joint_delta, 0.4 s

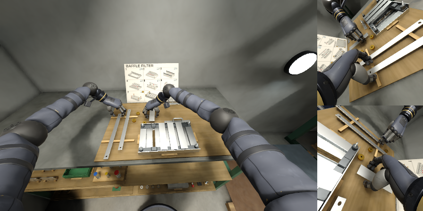R joints 76 6 -81 45 106 -64 -60, 630 42 881, 1 0 -100, 0 100 0, 45, tips 15 17 124, 24 77 125, 6 77 125, -10 40 66, -22 39 60. L joints 73 39 -72 53 112 -79 -79, 625 264 899, 0 0 -100, -4 100 0, 39, tips 15 -20 125, 24 -74 126, 6 -74 126, -10 -40 66, -21 -39 60. Torso joints 681. Base. Camera 135 0 1401, 76 0 -65, -1 -100 0

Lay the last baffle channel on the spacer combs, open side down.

R498498501495500500496495t500505500i499495500m500495500l500500500 L500500500500500500500501t500500500i500499499m500501500r500500499l501500500 B500500500
